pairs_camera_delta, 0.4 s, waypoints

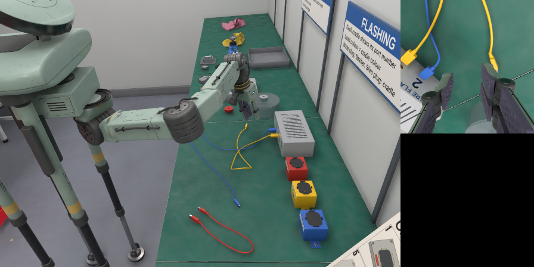R 210 -75 1205, 35 71 61, -70 -23 68, 35. Base. Camera 1525, -9 -82 -57

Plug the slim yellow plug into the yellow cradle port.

position x=-20 y=-26 z=+27 rotation rx=-10.5 ry=-26.9 rz=-1.9 | base forward=+0 left=+0 turn_left=+0.0
